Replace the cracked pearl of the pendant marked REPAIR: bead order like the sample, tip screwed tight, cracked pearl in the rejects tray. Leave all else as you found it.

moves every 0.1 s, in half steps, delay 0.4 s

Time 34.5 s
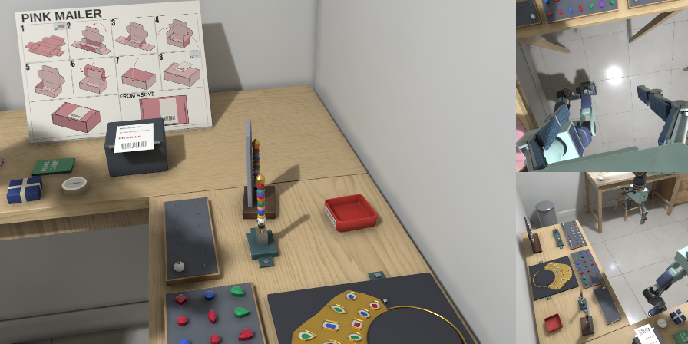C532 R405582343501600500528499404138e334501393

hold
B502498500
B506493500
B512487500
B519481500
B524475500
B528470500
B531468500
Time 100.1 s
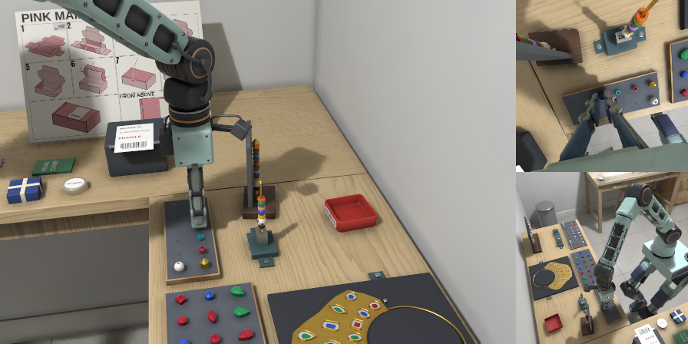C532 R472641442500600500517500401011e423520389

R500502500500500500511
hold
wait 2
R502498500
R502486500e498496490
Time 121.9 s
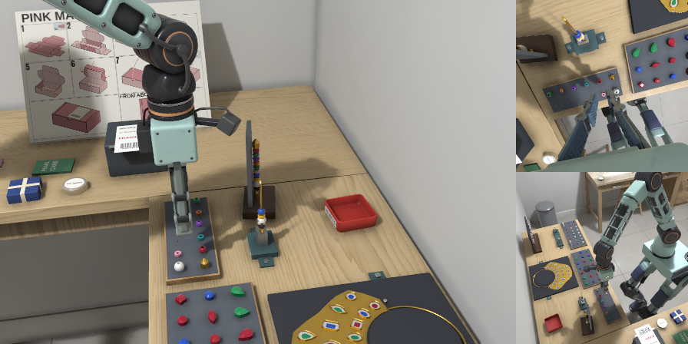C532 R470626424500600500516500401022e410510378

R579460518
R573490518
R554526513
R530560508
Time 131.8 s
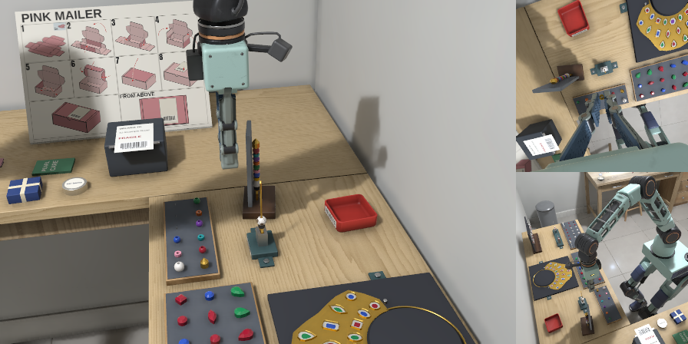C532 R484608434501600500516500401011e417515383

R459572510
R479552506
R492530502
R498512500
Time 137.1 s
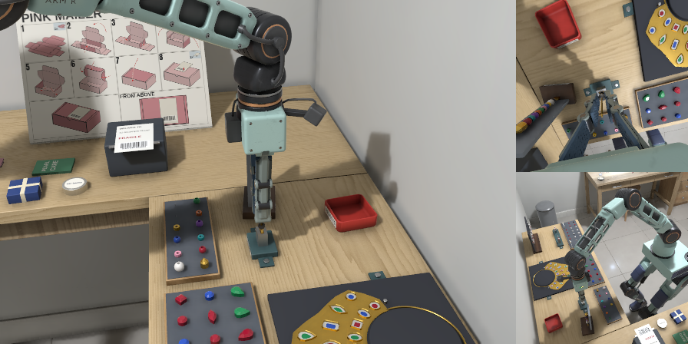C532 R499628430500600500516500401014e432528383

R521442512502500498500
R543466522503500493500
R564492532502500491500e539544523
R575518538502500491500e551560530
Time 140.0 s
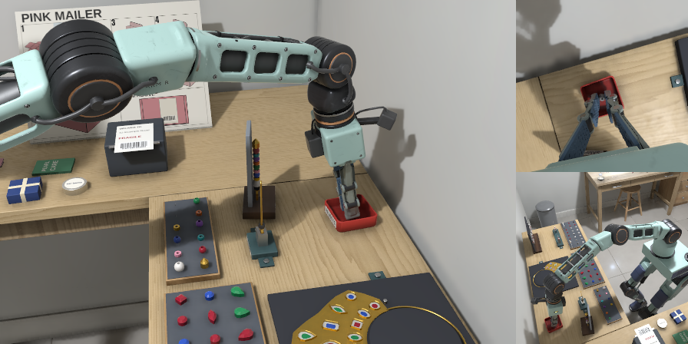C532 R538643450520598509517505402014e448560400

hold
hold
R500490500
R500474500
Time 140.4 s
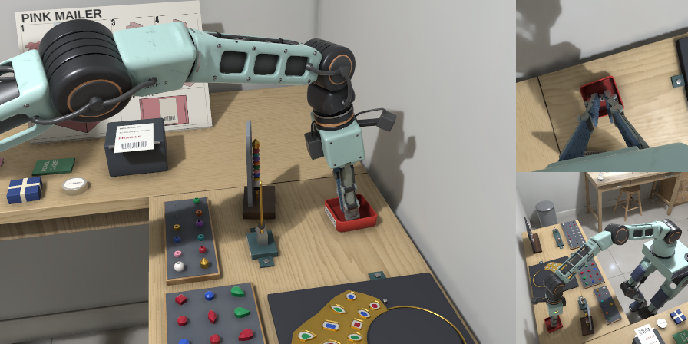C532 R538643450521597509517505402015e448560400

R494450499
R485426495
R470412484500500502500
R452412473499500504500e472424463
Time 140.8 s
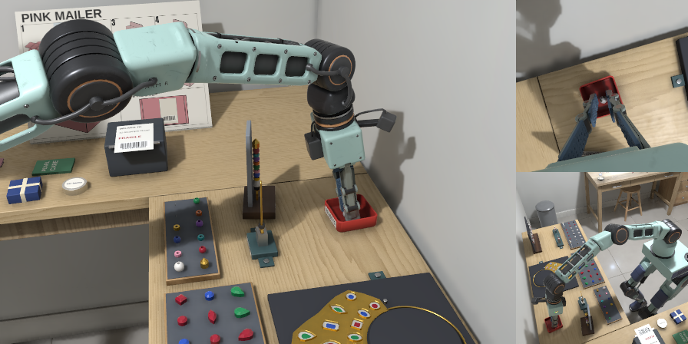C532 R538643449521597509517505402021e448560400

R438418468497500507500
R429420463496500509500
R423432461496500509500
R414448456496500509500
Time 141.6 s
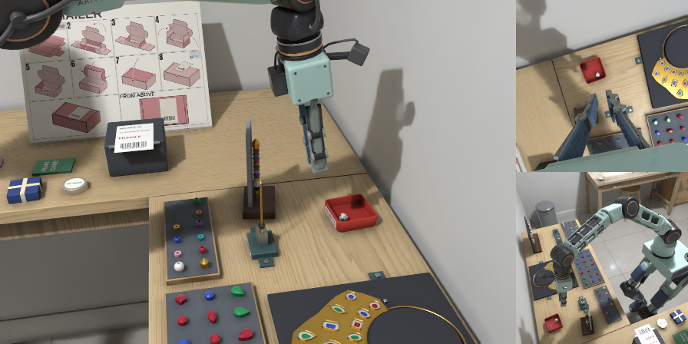C532 R521612441517598507517504402021e435532388

R404526452496500511500
R411544455496500511500
R420560459496500511500
R427574462498500509500
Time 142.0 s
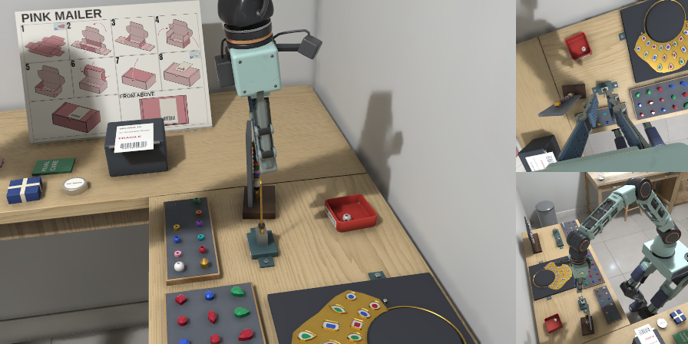C532 R498605430510599504516502401021e420517380

R434582467497500507500
R446582474
R464570483499500504500
R480554490
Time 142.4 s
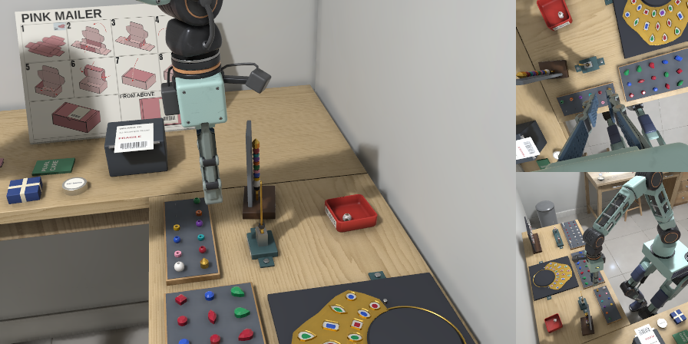C532 R479614420504600501516501401021e408509376

R495532497
hold
hold
R500498500
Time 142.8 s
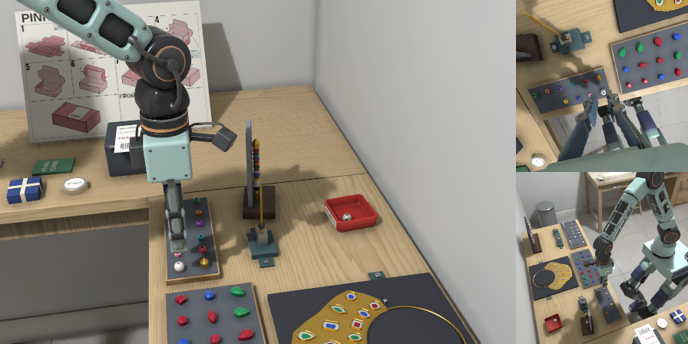C532 R467632414500600500516500401021e408509375

hold
R500508500500500500505e505504493
R502520498
R504526497
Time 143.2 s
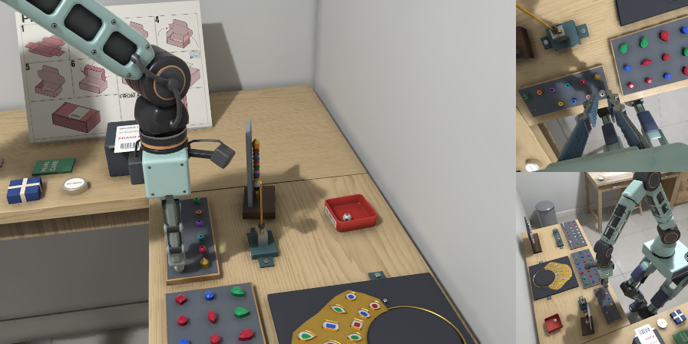C532 R466636414500600500516500401021e410511375

R502522500
R498516500
hold
hold
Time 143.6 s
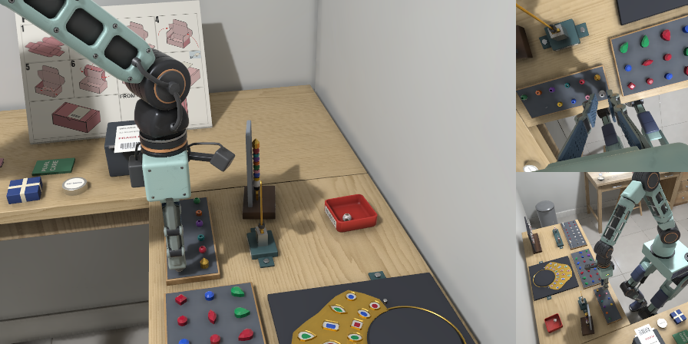C532 R466638414500600500516500401026e412512374

hold
R502500500500500500483
hold
R500500500
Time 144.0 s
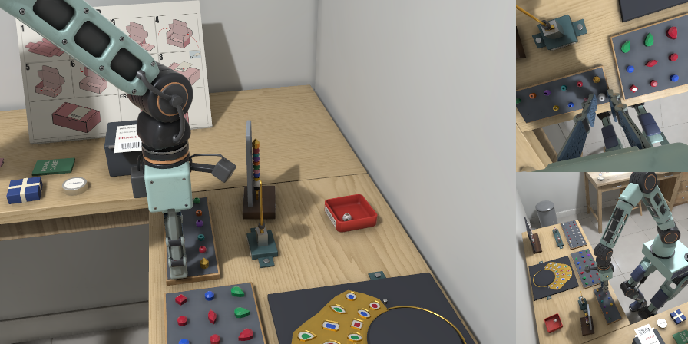C532 R466641414500600500516500401026e414513375

hold
hold
hold
R500492500
R500478500
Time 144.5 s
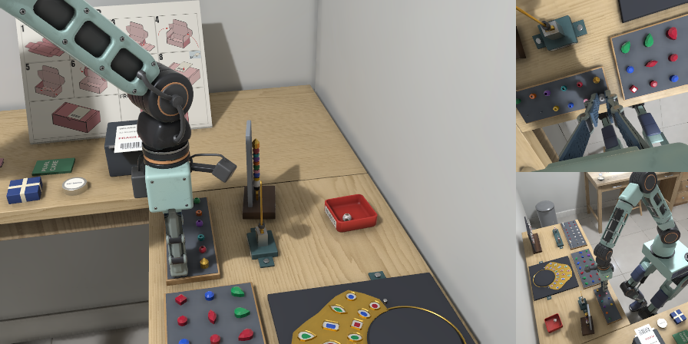C532 R467641414500600500516500401015e414513375

R507456503
R516434509
R530422516
R546418523
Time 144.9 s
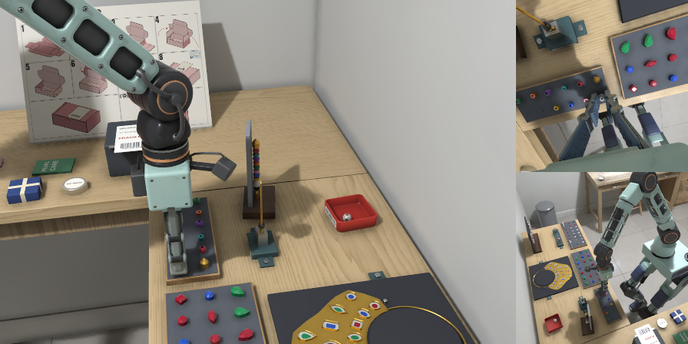C532 R466640414500600500516500401014e414513375

R555422530
R562422534
R566430535
R573438538500500498500e550530514
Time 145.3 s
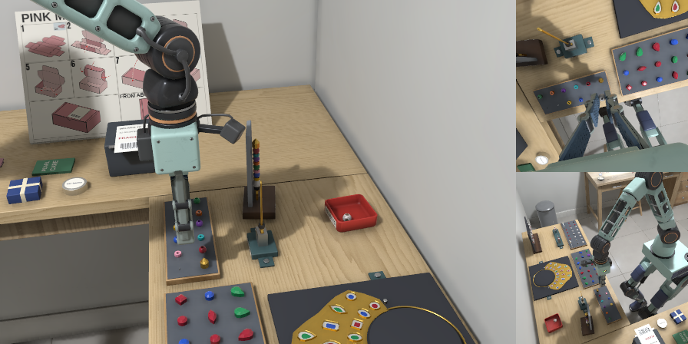C532 R471625416500600500516500401014e409510375

R574458540
R569484537
R555512528
R530534516
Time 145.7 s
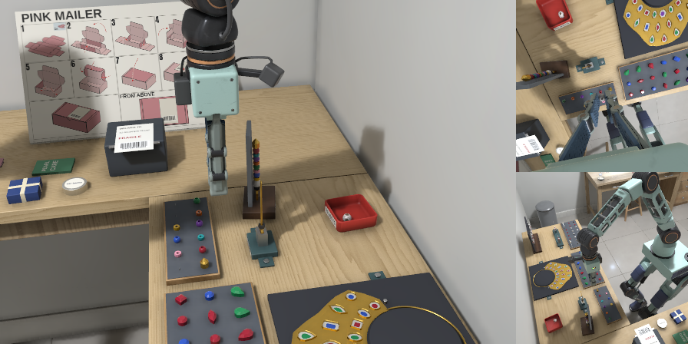C532 R485608423499600500516500401014e413512377

R512536508
R502528502
R502516500
hold
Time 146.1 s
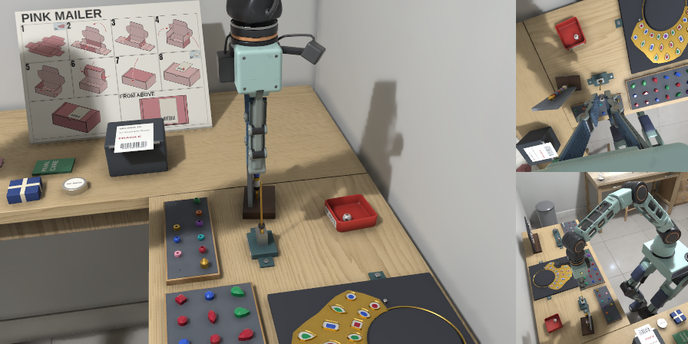C532 R498606430499600500516500401014e425521382

hold
hold
R500512500
R500526500
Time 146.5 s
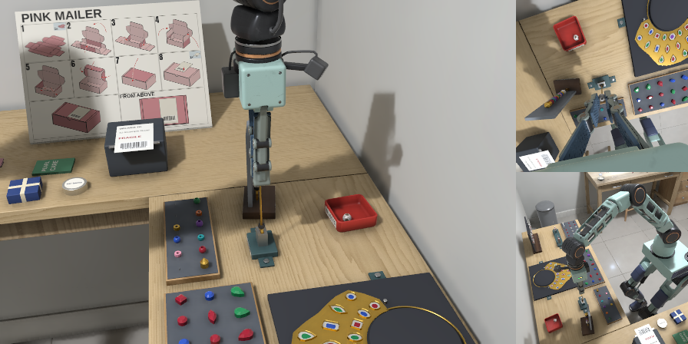C532 R499612431500600500516500401014e427523383

R500546500
R500560500
R498568500
R500562500
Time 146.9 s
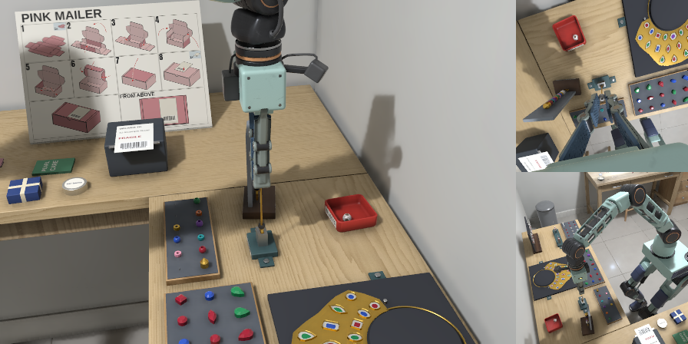C532 R499614430500600500516500401014e428523383

R500546500
R498528500
R498514500
hold
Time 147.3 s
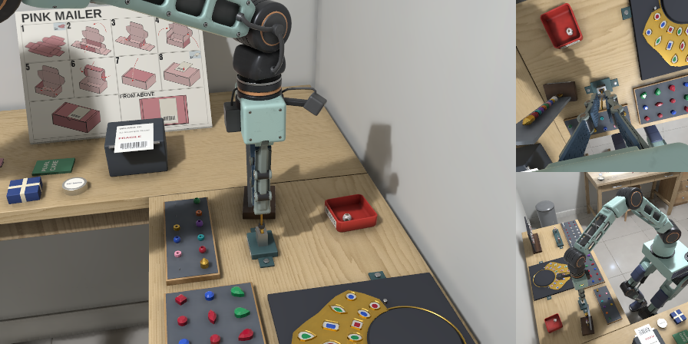C532 R499627430500600500516500401014e431526383

hold
R500500500500500500511
Re505504493
hold
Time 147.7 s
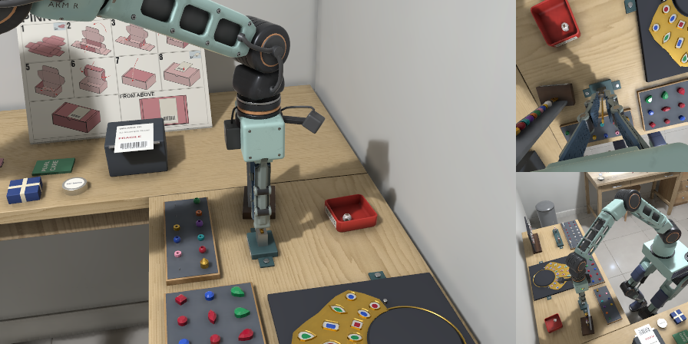C532 R499632431500600500516500401014e433528384

hold
R500496498
R502486498
R502470500
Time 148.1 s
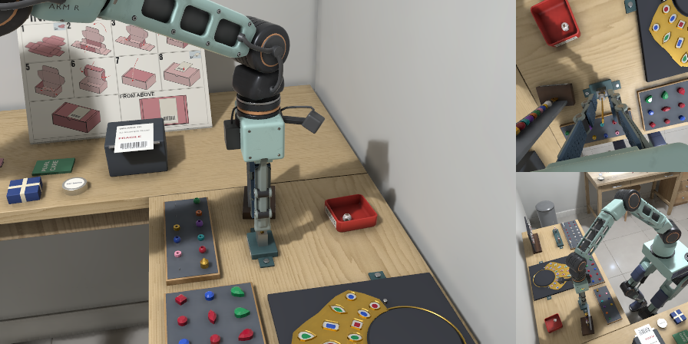C532 R499632431500600500516500401026e433529383

R500444502
R500422500
R500412500
R495418503
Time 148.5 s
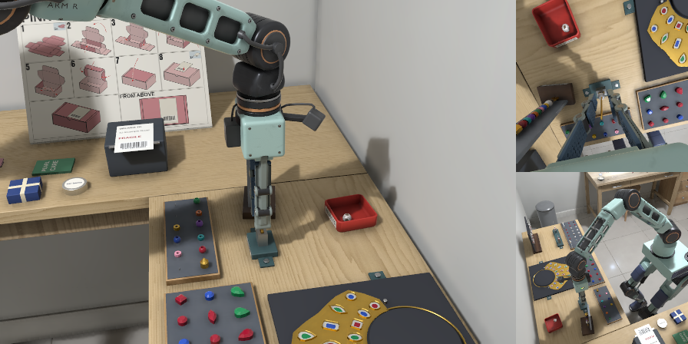C532 R499630430500600500516500401026e433528382

R473440508
R451464512
R434496516
R426526519
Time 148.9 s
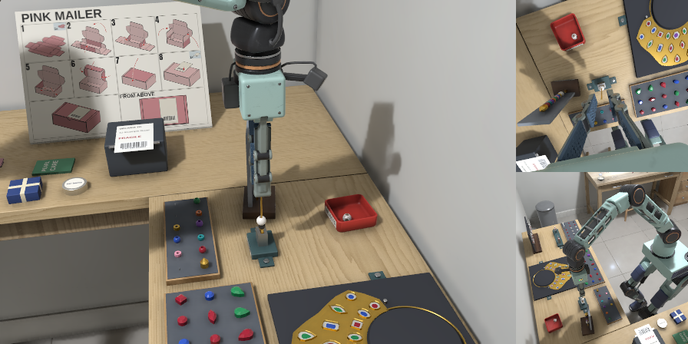C532 R499615430501600500516500401026e428524382

R420548520
R422558520e478484500
R424566520
R432570516
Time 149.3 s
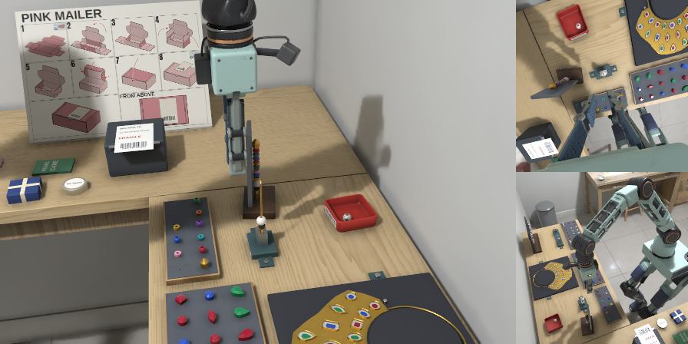C532 R487608433501600500516500401026e420517382

R440572514
R453568512
R473556506
R490538502
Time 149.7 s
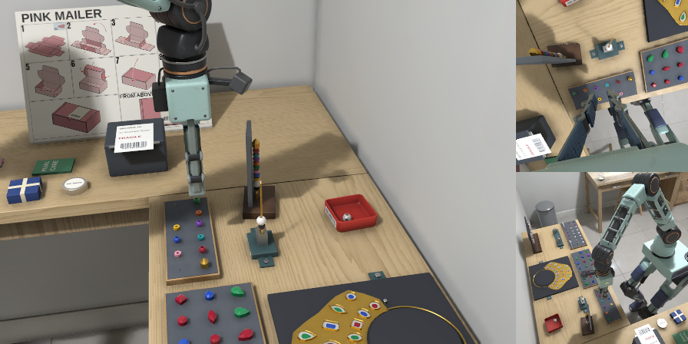C532 R471622438501600500516500401026e414513383

R498518500
hold
hold
R498512500
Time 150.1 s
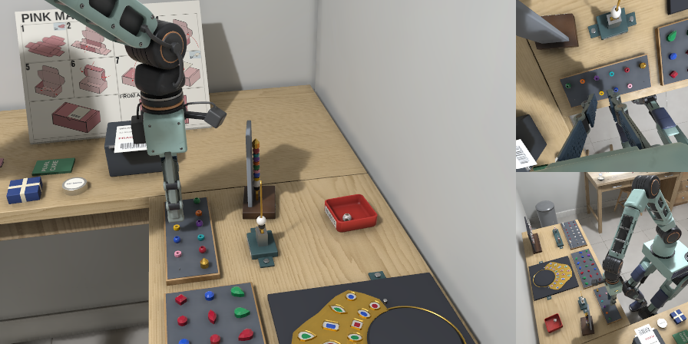C532 R462635440500600500516500401026e415514386

R498524502
R498528502
R500520500
R500510498
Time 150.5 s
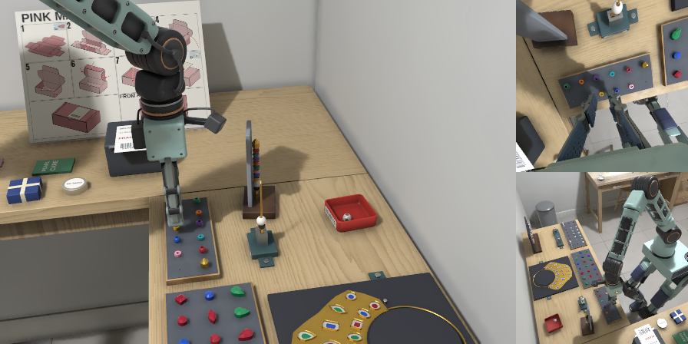C532 R462637440500600500516500401026e416514386

hold
hold
R500500500500500500481
hold
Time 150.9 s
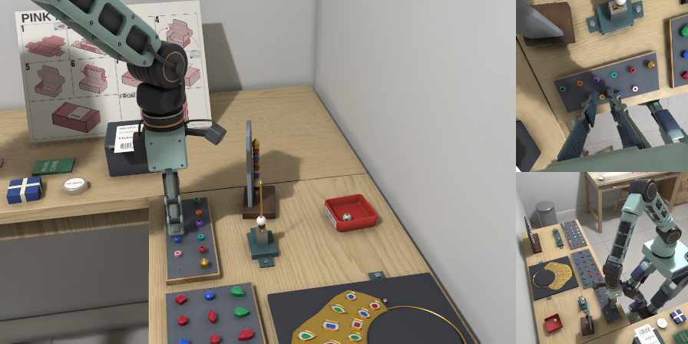C532 R462642440500600500516500401026e418516388

hold
hold
hold
hold
R500498500
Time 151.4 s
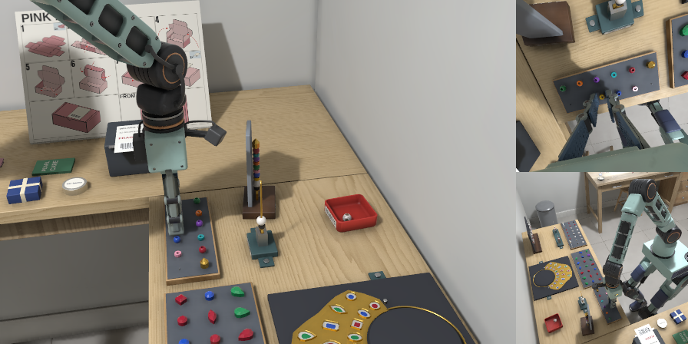C532 R462642440500600500516500401013e419516388

R500484500
R502466500
R514442497
R529424494e481486479
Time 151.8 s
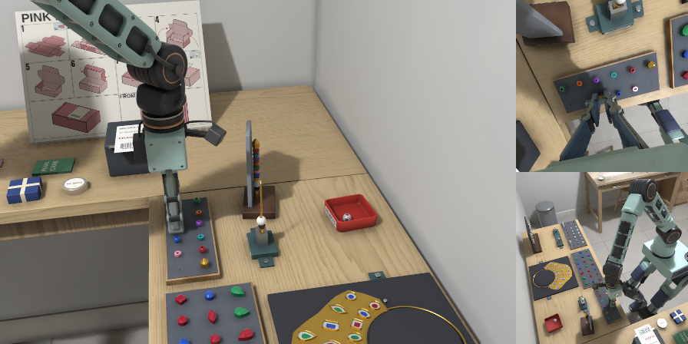C532 R462642440500600500516500401011e419516388

R547418488e492494479
R560418484
R568424482
R574428483
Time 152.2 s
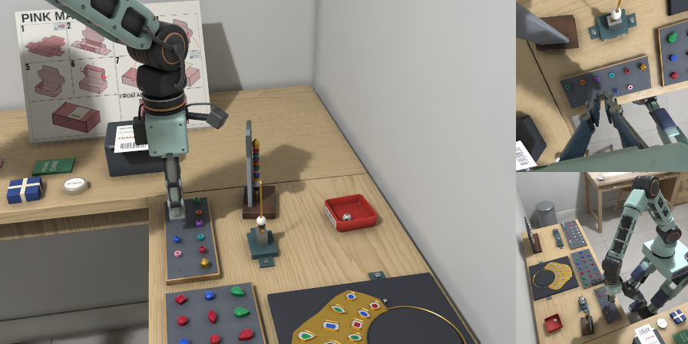C532 R464632440501600500516500401011e415514386

R582434481
R585444478
R581472479
R572500481
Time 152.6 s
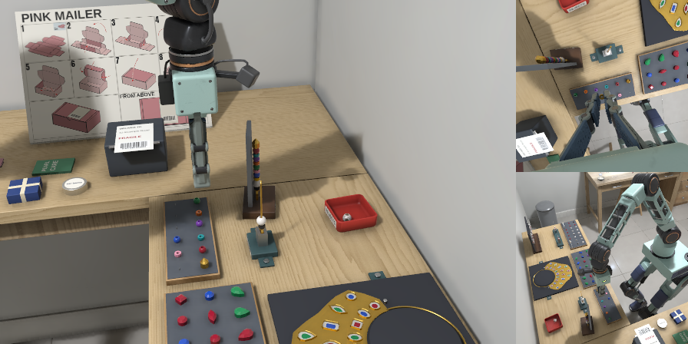C532 R477614436500600500516500401011e414513382

R547524488
R521536494
R506532499
R500522502
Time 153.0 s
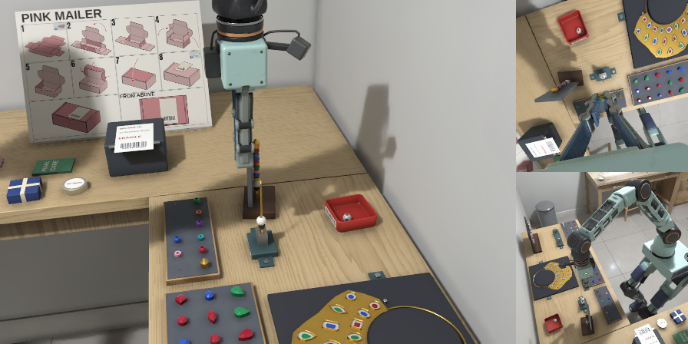C532 R494605432500600500516500401011e422519382

R498510500
hold
hold
hold
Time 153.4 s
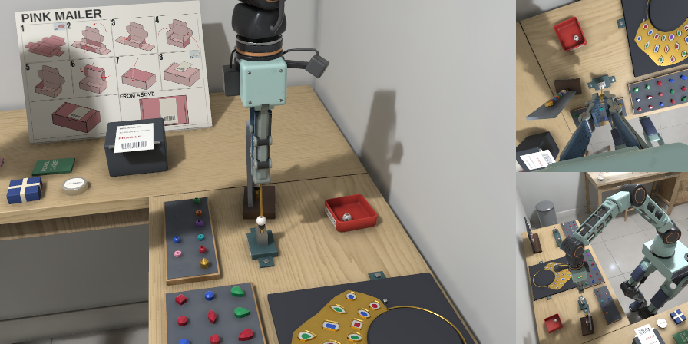C532 R499611430500600500516500401011e427523383

R500510500
R500522500
R500540500e513512495
R500552500
R500556500
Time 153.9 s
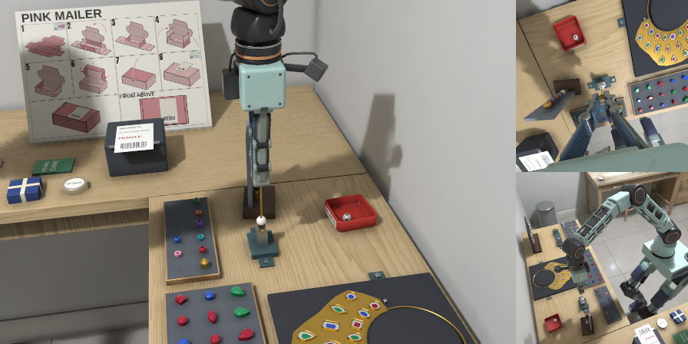C532 R499612431500600500516500401011e427523383

R500550500
R500536500
R500522500
R500510500
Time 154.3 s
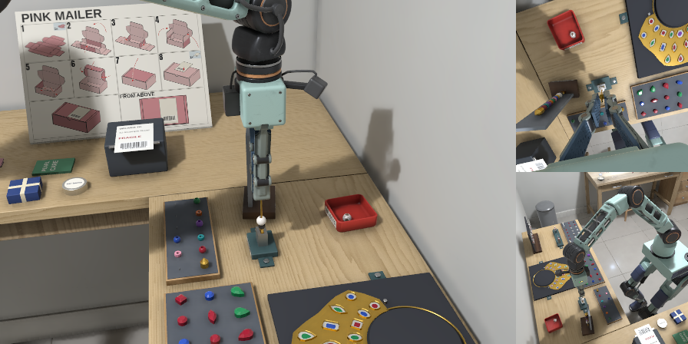C532 R499620430500600500516500401011e430525382

hold
hold
R500500500500500500511
hold
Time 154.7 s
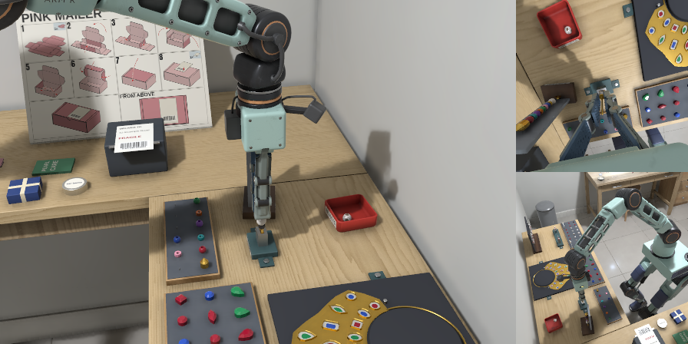C532 R499628431500600500516500401011e432528383

hold
hold
R500498500
R500484500
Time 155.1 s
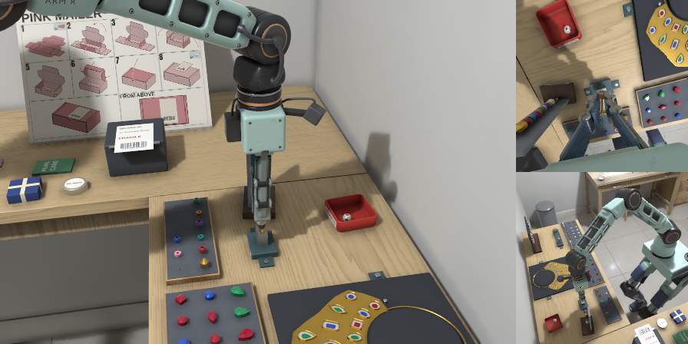C532 R499629431500600500516500401013e432528383

R500464500
R500436500
R500416500
R490418500
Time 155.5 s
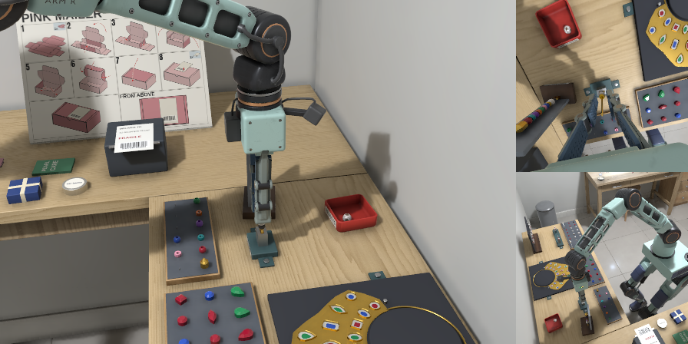C532 R499629431500600500516500401022e432528383

R478432500
R453462501e465468487
R431496500
R418530500
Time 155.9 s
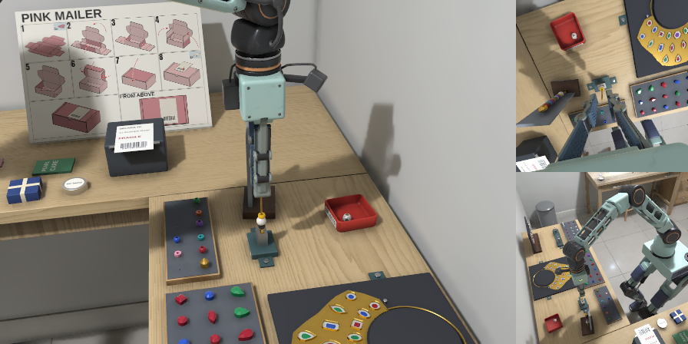C532 R499614431501600500516500401022e428524383

R413556502
R419570502
R425576501
R435578501
